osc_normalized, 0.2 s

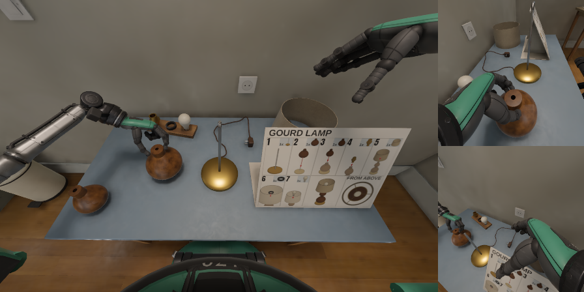R 422 -240 414, -11 57 -82, 99 17 -1, 96, tips 15 -12 123, 21 106 124, 4 106 125, -13 107 122, -28 104 102. L 450 228 142, -43 -25 -87, -50 86 0, 47, tips 15 -16 124, 24 -78 126, 7 -77 125, -10 -40 66, -21 -39 59. Base. Head 0 45. Camera 135 0 566, 61 0 -79, 0 -100 0

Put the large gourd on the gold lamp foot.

[0.000, 0.000, 0.000, 0.000, 0.000, 0.000, -1.00, 0.000, 0.000, 0.000, 0.000, 0.000, 0.000, 0.000, 0.000, 0.000, 0.000, 0.000, 0.000, 0.000, 0.000, 0.000, 0.003, 0.001, -0.010, 0.000, 0.000, 0.000, 0.17, 0.000, -0.013, 0.000, 0.000, 0.023, 0.000, 0.003, -0.008, 0.000, 0.000, 0.000, 0.000, 0.000, 0.000, 0.000, 0.000, 0.000, 0.000, 0.000, 0.000]
